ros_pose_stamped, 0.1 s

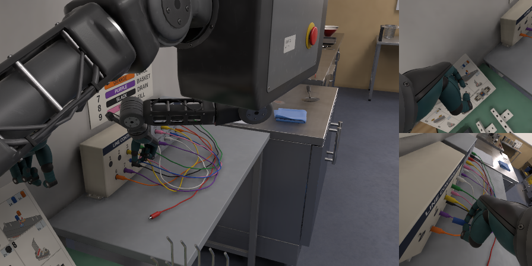R 460 -169 101, 12 19 -97, 6 -98 -18, 0, tips 17 37 106, 19 54 108, 7 45 63, -10 43 55. L 334 258 266, -21 0 -98, -98 1 21, 8, tips 17 -30 107, 18 -64 108, 6 -44 74, -10 -40 66. Base. Camera -306 647 672, 50 -77 -39, -84 -55 0
right_pose: {position: {x: 0.4605, y: -0.1693, z: 0.1007}, orientation: {x: -0.993, y: -0.025, z: -0.065, w: 0.095}}
right_gripper: {position: 0.0000}
right_thumb: {thumb_x: 0.0166, thumb_y: 0.0373, thumb_z: 0.1063}
right_index: {index_x: 0.0187, index_y: 0.0539, index_z: 0.1083}
right_middle: {middle_x: 0.0067, middle_y: 0.0448, middle_z: 0.0627}
right_ring: {ring_x: -0.0100, ring_y: 0.0428, ring_z: 0.0555}
left_pose: {position: {x: 0.3340, y: 0.2583, z: 0.2660}, orientation: {x: 0.701, y: -0.705, z: -0.074, w: 0.077}}
left_gripper: {position: 0.0085}
left_thumb: {thumb_x: 0.0175, thumb_y: -0.0302, thumb_z: 0.1068}
left_index: {index_x: 0.0176, index_y: -0.0638, index_z: 0.1078}
left_middle: {middle_x: 0.0062, middle_y: -0.0435, middle_z: 0.0740}
left_ring: {ring_x: -0.0100, ring_y: -0.0403, ring_z: 0.0662}
base: {forward: 0.0000, left: 0.0000, turn_left: 0.000}

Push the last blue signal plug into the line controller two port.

right_pose: {position: {x: 0.4716, y: -0.1681, z: 0.1007}, orientation: {x: -0.993, y: -0.022, z: -0.066, w: 0.094}}
right_thumb: {thumb_x: 0.0186, thumb_y: 0.0433, thumb_z: 0.1030}
right_index: {index_x: 0.0196, index_y: 0.0480, index_z: 0.1043}
right_middle: {middle_x: 0.0067, middle_y: 0.0449, middle_z: 0.0627}
right_ring: {ring_x: -0.0099, ring_y: 0.0420, ring_z: 0.0561}
left_pose: {position: {x: 0.3341, y: 0.2580, z: 0.2662}, orientation: {x: 0.701, y: -0.705, z: -0.074, w: 0.077}}
left_gripper: {position: 0.0088}
left_thumb: {thumb_x: 0.0175, thumb_y: -0.0294, thumb_z: 0.1069}
left_index: {index_x: 0.0175, index_y: -0.0638, index_z: 0.1076}
left_middle: {middle_x: 0.0061, middle_y: -0.0438, middle_z: 0.0737}
left_ring: {ring_x: -0.0100, ring_y: -0.0400, ring_z: 0.0663}
